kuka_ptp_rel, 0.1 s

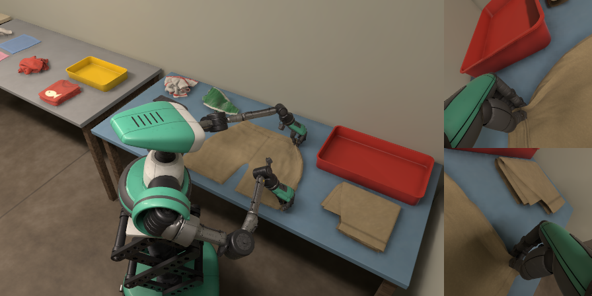R joints 70 10 -73 90 22 -96 80, 545 50 28, 0 0 -100, 97 -22 0, 0, tips 16 37 124, 21 51 126, 5 50 126, -12 47 122, -28 49 109. L joints 65 43 -34 48 69 -60 -30, 678 442 22, 0 1 -100, -96 29 0, 0, tips 15 -37 124, 22 -51 126, 2 -49 125, -13 -47 122, -28 -49 109. Torso joints 193. Base. Camera 274 -925 1296, 0 73 -68, 100 -3 -3

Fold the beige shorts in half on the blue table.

R: PTP_REL {A1 0.52, A2 -0.40, A3 0.52, A4 0.29, A5 0.39, A6 -1.02, A7 -0.24}
L: PTP_REL {A1 0.54, A2 0.37, A3 -0.37, A4 0.21, A5 0.29, A6 -0.48, A7 0.23}
L: SET_thumb({thumb_x -0.2, thumb_y -0.9, thumb_z -0.4})
